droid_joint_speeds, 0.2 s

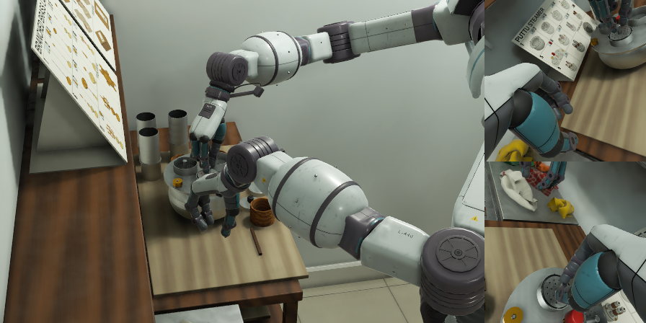R joints 74 32 -66 93 73 -60 -12, 723 12 183, 1 3 -100, 45 89 3, 0, tips 22 44 153, 24 71 155, 9 56 81. L joints 54 63 -44 111 65 -61 11, 660 303 206, 0 0 -100, -87 49 0, 33, tips 22 -31 153, 34 -84 155, 9 -84 154. Torso joints 539. Base. Camera 452 1608 1174, 10 -85 -52, -99 -12 1

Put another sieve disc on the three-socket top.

[-0.06, 0.00, -0.01, -0.03, -0.03, 0.06, -0.03, 1.00, 0.000, 0.000, 0.000, 0.000, 0.000, 0.000, 0.000, 0.000, 0.000, 0.00, 0.00, 0.00, 0.01, -0.01, -0.01, 0.01, 0.73, 0.000, 0.000, 0.000, 0.000, 0.000, 0.000, 0.000, 0.000, 0.000, 0.000, 0.000, 0.000, 0.00]
